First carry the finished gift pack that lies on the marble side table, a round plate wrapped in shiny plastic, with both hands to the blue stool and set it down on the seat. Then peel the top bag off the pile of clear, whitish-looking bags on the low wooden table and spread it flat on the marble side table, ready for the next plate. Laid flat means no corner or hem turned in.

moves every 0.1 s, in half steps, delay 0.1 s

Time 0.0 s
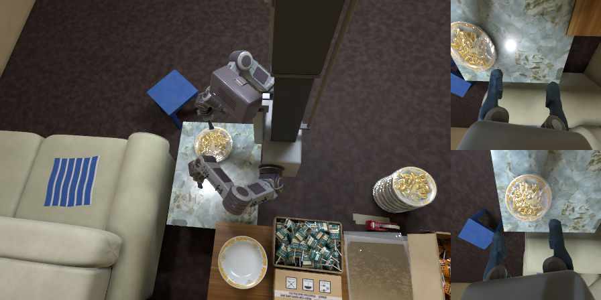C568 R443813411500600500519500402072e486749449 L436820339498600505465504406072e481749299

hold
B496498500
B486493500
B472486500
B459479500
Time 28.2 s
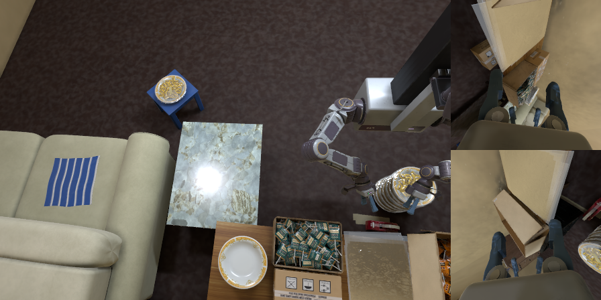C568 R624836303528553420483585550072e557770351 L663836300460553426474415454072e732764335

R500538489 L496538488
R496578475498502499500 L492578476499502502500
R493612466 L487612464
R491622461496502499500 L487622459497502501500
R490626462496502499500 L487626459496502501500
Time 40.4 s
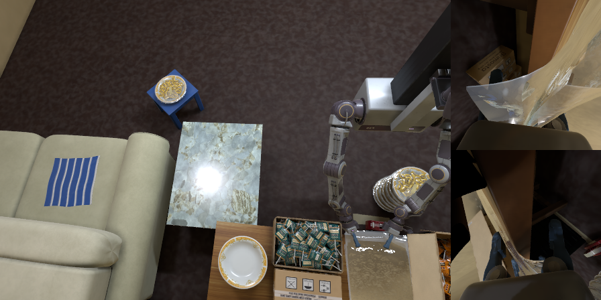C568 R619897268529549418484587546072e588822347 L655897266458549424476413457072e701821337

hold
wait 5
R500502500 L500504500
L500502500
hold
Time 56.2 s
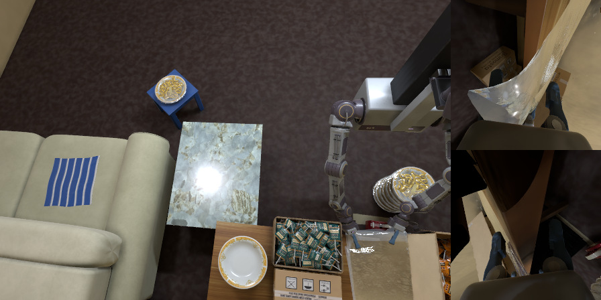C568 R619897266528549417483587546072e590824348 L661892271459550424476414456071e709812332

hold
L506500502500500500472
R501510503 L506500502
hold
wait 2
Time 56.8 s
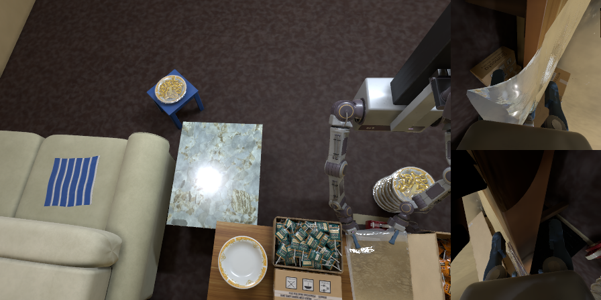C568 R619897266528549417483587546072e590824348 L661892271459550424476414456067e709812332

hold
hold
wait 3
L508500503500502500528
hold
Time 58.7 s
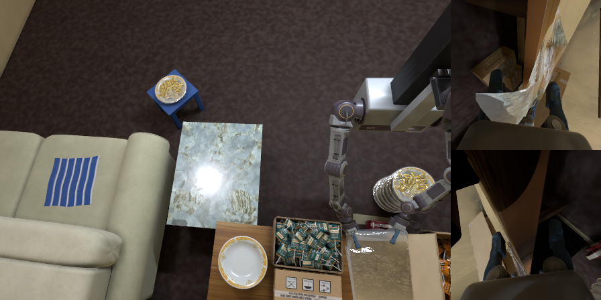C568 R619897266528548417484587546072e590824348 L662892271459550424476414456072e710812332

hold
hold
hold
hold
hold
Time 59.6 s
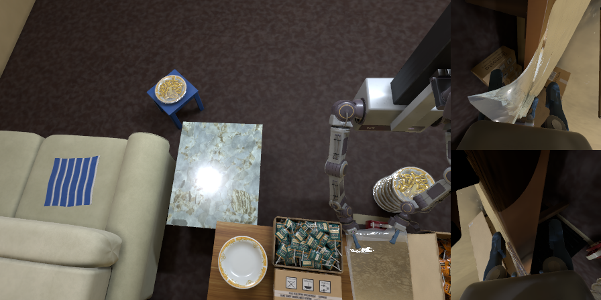C568 R619897266528548417484587546072e590824348 L661892271459550424476414456072e710812332

hold
hold
hold
hold
hold
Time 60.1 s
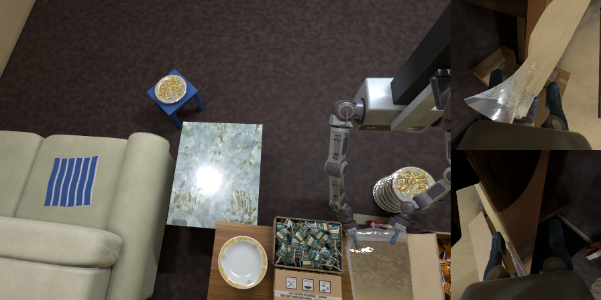C568 R619897266528548417484587546072e590824348 L662892271459550424476414456072e710812332

hold
L499498515
R499506504 L496496530
L493492549
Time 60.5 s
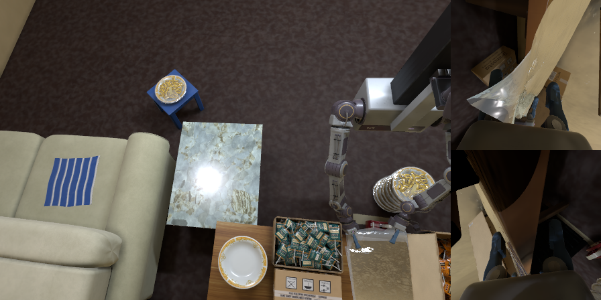C568 R619897266528548417484587546072e590824348 L661892272459550424476414456072e710812332

L488490557
L488490559
L488490551
L494494536
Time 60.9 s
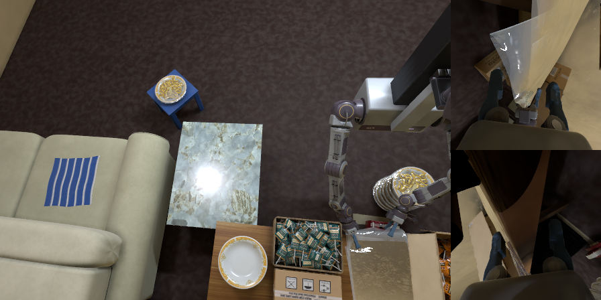C568 R619897266529549418484587546072e590824348 L660890281459550424476414456072e712809331

hold
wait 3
R497504501
R497502501
hold
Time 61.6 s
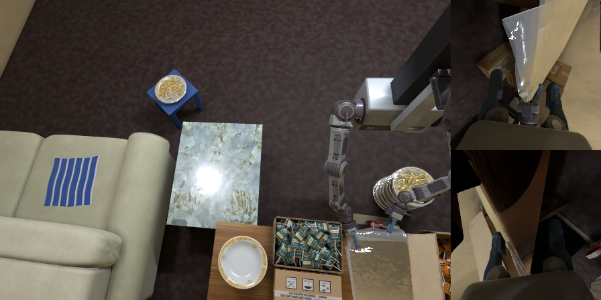C568 R619897266529549418484587546072e590824348 L659890284459550424476414456072e712808330

R499502504
R501502509
R500502517
R502502524
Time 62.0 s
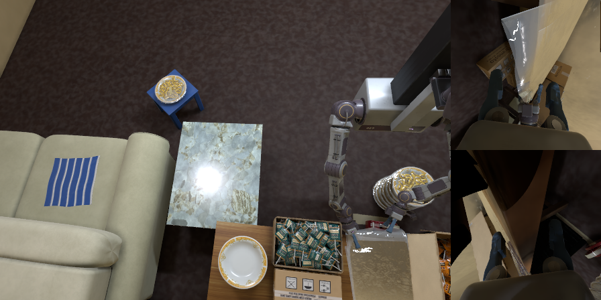C568 R619897267529549418484587547072e589823348 L659890284459550424476414456072e712808330

R501502526
R501502522 L499500502
hold
R500502506
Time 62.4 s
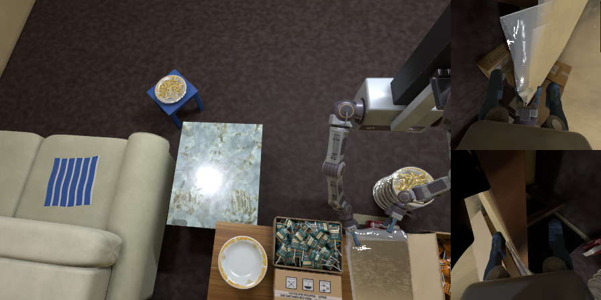C568 R619897270529550418484587547072e587821346 L659890284459550424476414456072e712808330

hold
hold
R502502513
R503502522
R502502530
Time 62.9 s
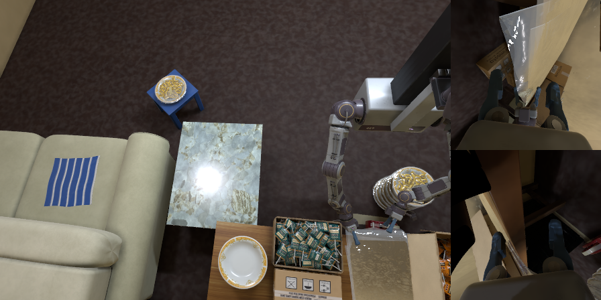C568 R619897270529550418484587547072e586820346 L659890284459550424476414456072e712808330

R503502535
R503502535
R501502532
R502502524
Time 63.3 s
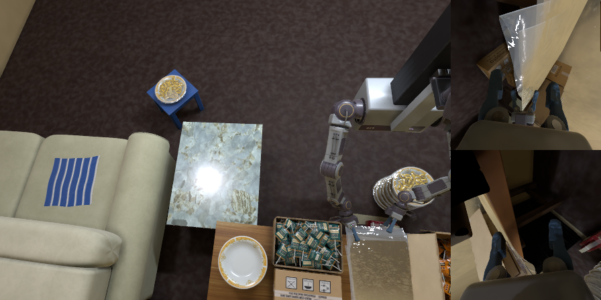C568 R620897276529550418484587547072e583818346 L659890284459550424476414456072e712808330

hold
hold
hold
hold
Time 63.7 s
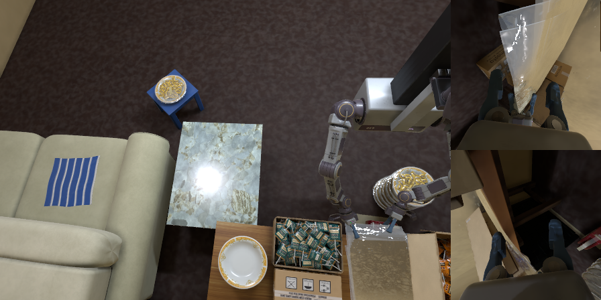C568 R620898278529550418484587547072e582818346 L659890284459550424476414456072e712808330

hold
R502492511500500500472 L493504502500500500472
R507484524 L487506502
R508476532 L480508503
R509474535 L476508502
R509474535 L475510504
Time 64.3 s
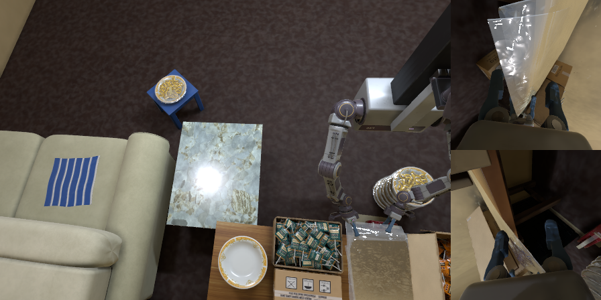C568 R621896281529550418484587547056e580815345 L658890284459550424476414456066e711809331

R510476533e480480497 L478510503
R508482524 L484506503
hold
hold
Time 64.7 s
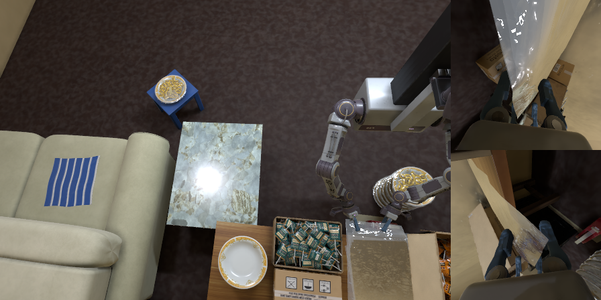C568 R622892286529550418484587547044e577812344 L655892285459550424476414456044e708811331

R500498500500500500460 L501500498500500500460
R501500498500500500460 L501502498500500500460
R500500500500500500460 L500502500500500500460
R500500500500500500460 L499502502500500500462
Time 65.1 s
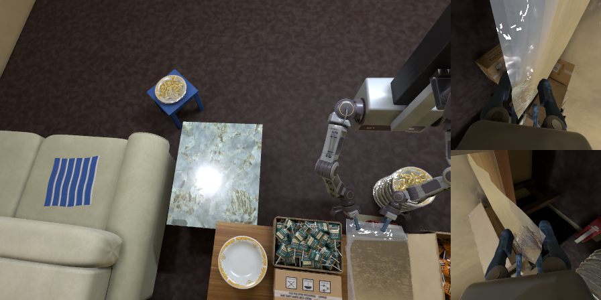C568 R622891287529550418484587547042e577811344 L654892285459550424476414456038e708811331

R500500500500500500465
R500500500 L500500500
hold
hold
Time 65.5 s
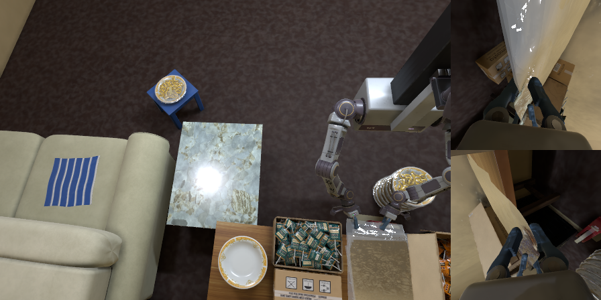C568 R622891287529550418484587547008e577811344 L654892285459550424476414456004e708811331

hold
hold
hold
hold
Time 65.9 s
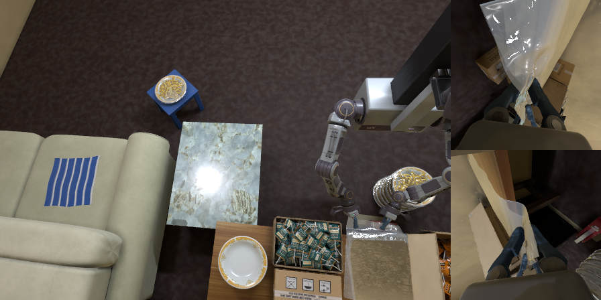C568 R622891287529550418483587547002e577811344 L654892285459550424476414456001e708811331

hold
R495470507 L495468507
R491438514502500501500 L491436514
R490406518 L488404517502500501500
R488388517504500499500 L488390517
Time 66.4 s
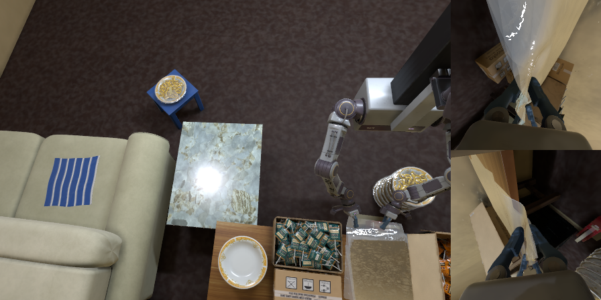C568 R622888288529550418483587547002e575808343 L653888286459550424476414456001e709808330

R490378516 L488378515504500499500
R494370517504500499500 L492370516504500499500
R497364516504500499500 L492362516506500500500
R497356516506500500500 L493356514
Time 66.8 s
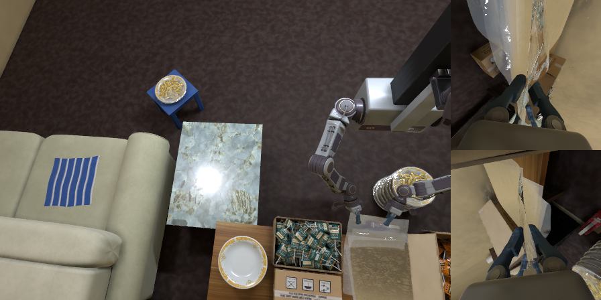C568 R620872290529552419484586549002e566792343 L652873288459552425476414454001e716794327

R497354514 L493352513504502499500
R497352514506500500500 L495350513504502499500
R497352514506500500500 L495350513506500500500
R497352516506500500500 L497350514507500498500
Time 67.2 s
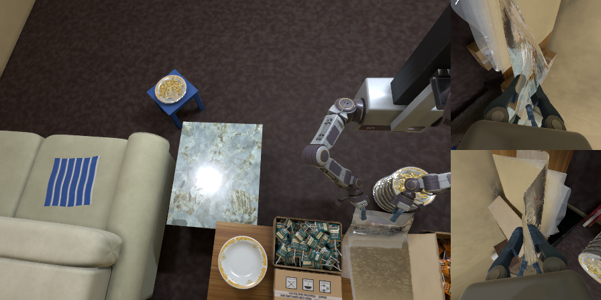C568 R620850293529554421484584551002e559775349 L651851291458554427476416452001e724780329

R495352515506500500500 L498350512507498498500
R493352514506500500500 L498350512
R493352513506502500500 L498352512505498498500e499408534
R495352513506502500500 L498352512507498498500e501414539
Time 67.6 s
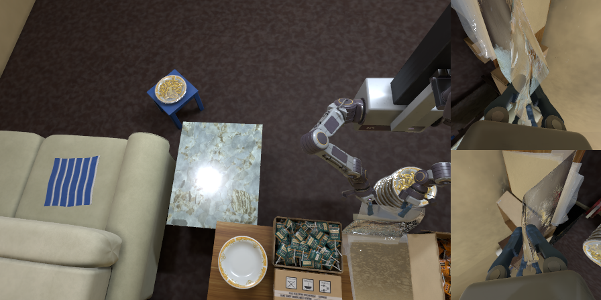C568 R619824295530556423484582554002e556758357 L650825293458557429475418449001e727766333

R495352513508502501500 L497352514
R495358513 L497358514506498500500
R496396511 L498394512
R497440508
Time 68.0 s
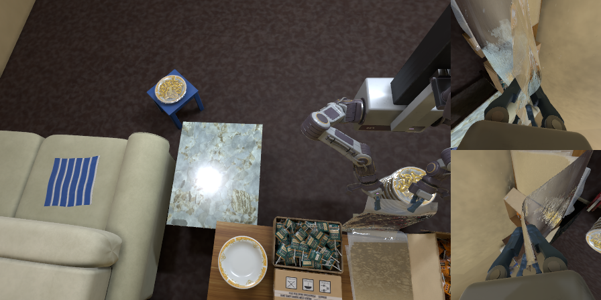C568 R619804297530559425484581557002e556746368 L650805295459559431475419447001e727753339

L499476502
hold
hold
hold
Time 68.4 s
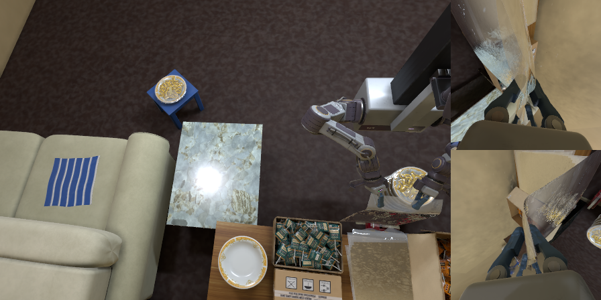C568 R618794298529560425484580558002e556743372 L650794296459560431475420445001e727749342

hold
hold
hold
hold
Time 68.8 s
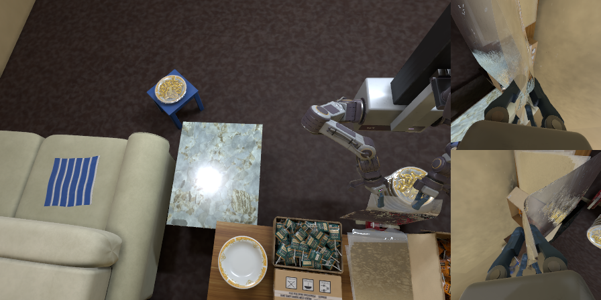C568 R618794298529560425484580558002e556743372 L649794296459560431475420445001e727749342

hold
hold
hold
hold
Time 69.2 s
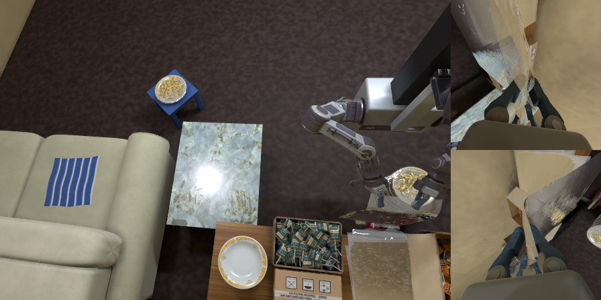C568 R618794298529560425484580558002e556743372 L649794296459560431475420445001e727749342

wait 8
B500499500
B499495498
B498488496
B496480494
B495473492
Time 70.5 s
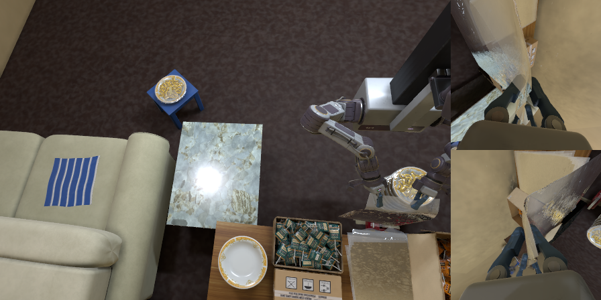C568 R617794299529560425485580558002e554743373 L648794296459560431475420445001e725749342

B493467489
B492462487
B491456486
B490450484
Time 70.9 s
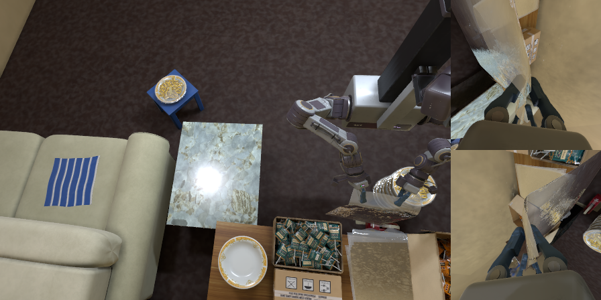C568 R600793304527560424487580558002e540743380 L631794300457560433473420446001e710749343

B489445482
B488441481
B487437480
B486433478
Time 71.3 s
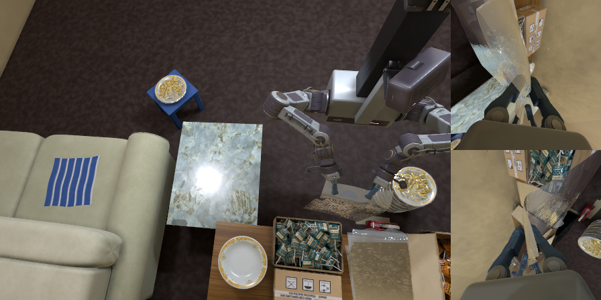C568 R573793313523560423489580559002e517743392 L604794308453560435471420447001e685749347

B485430477
B485428477
B485427477
B484426476
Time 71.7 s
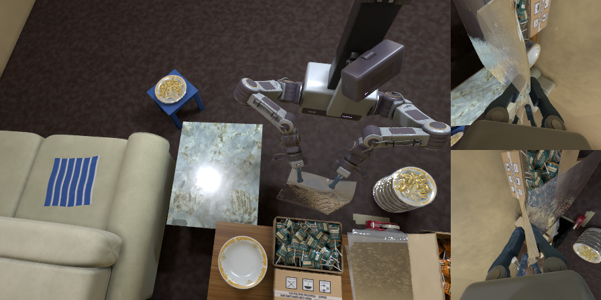C568 R543793325518560422493580560002e488743409 L574794319450560438468420449001e653749354

B484425475
B484426476
B485427476
B485429477
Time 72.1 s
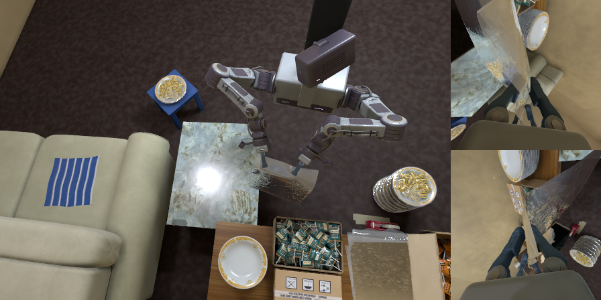C568 R503794345512560421497580560002e459743430 L533794336445560442464420452001e619749363

B486431478
B486434479
B487437480
B488442481
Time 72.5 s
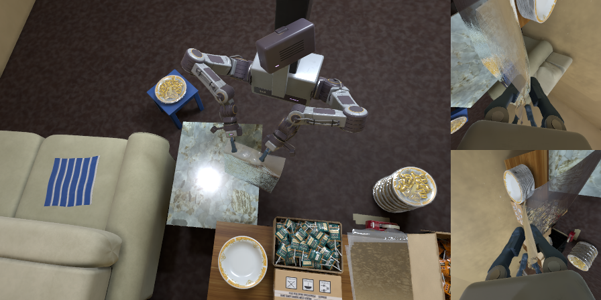C568 R475794361508560420501580560002e432743452 L505794350442560445461420454001e588749374

B489446482
B490451484
B491457486
B493463488
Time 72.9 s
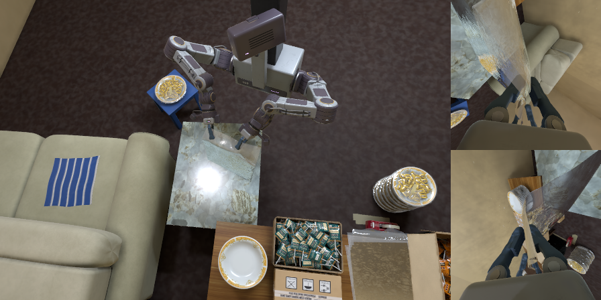C568 R449793378503560420504580560002e413743470 L478794366439560448459420456001e564749385

B494469490
B495475492
B496482494
B498489496
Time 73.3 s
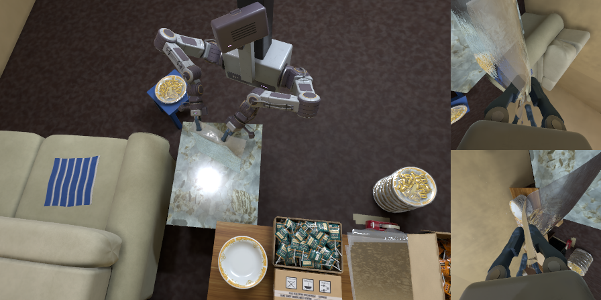C568 R433793390500560420506580560002e401743481 L461794377437560451457420458001e550749391

hold
hold
hold
hold
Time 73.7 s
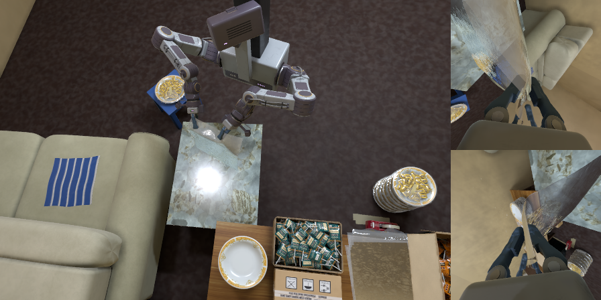C568 R430793392500560420507580560002e399743483 L458794379437560451457420458001e548749393

hold
hold
hold
hold
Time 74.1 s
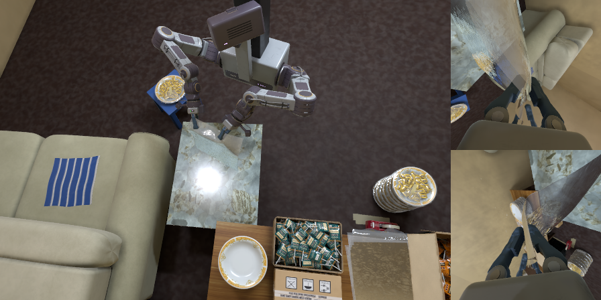C568 R430794392500560420507580560002e399743483 L459794379437560451457420458001e548749392

hold
hold
R482500462497500501500 L482500460497500501500
R462500421495500502500 L462500421495500502500
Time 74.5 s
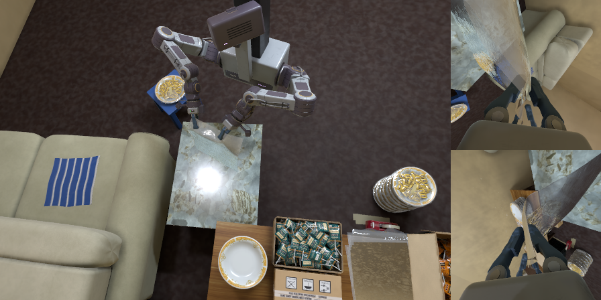C568 R430794392500560420507580560002e399743483 L459794379437560451457420458001e548749393

R447500386492500504500 L447500386490500503500
R439498372490500505500 L440496370490500505500
R438498370487500506500 L440496369487500506500
R439500372487500506500 L442498371489500507500
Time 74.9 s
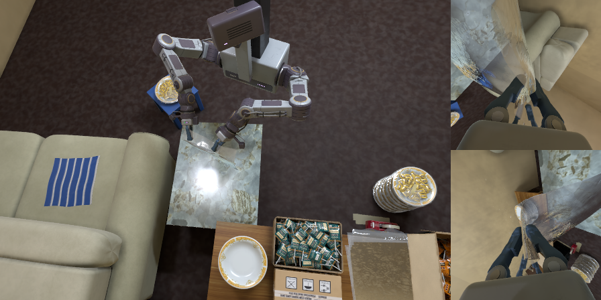C568 R424793378499558418506582558002e400745475 L452794364436558449458419460001e544753390

R437500372488500504500 L442500369487500506500
R438498370488500504500 L442498369487500506500
R438498370488500504500 L440498369487500506500
R439500372487500506500 L442498371487500506500
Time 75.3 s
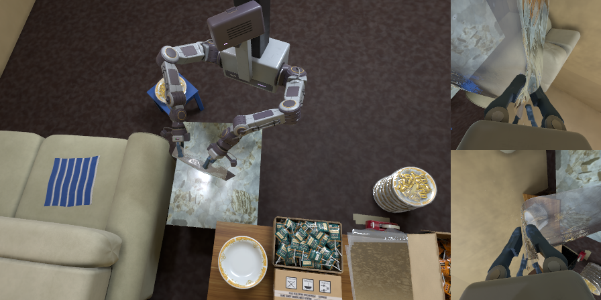C568 R414793358498553415503585553002e404751462 L442794344435553446460415464001e535758389

R443500384 L447498381490500505500
R451500398490500505500 L455502393490498505500
R462498421 L470510411494496506500e380578546
R475500445492500504500 L478500441492498504500e393580549
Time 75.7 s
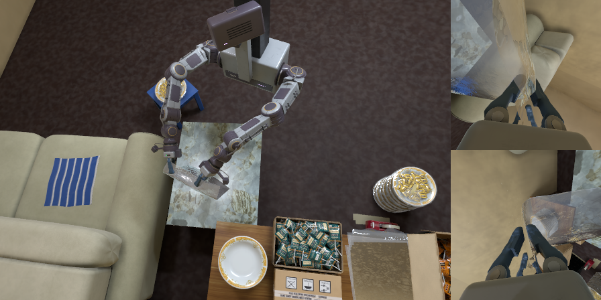C568 R404793337497549413501587548002e412760447 L432795323433549444462413469001e518766391

R483500469 L482488472493500502500e432562537
R489500483 Le463538521
hold
hold
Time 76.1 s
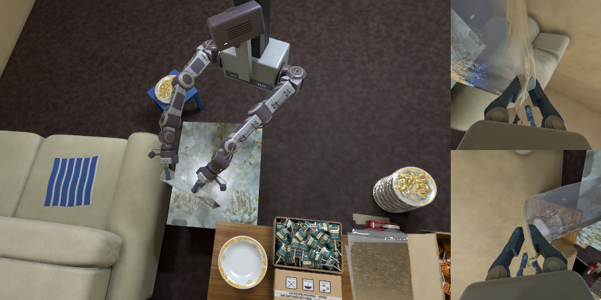C568 R401793331497546411500589546002e418768440 L430794317433547442464412471001e505777398

hold
hold
hold
hold
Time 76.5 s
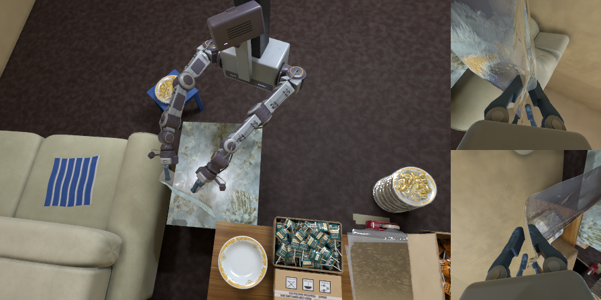C568 R401793331496546411500589546002e419769439 L430794317433546442464411471001e504778398

hold
hold
hold
R504512508 L506518500e527470484
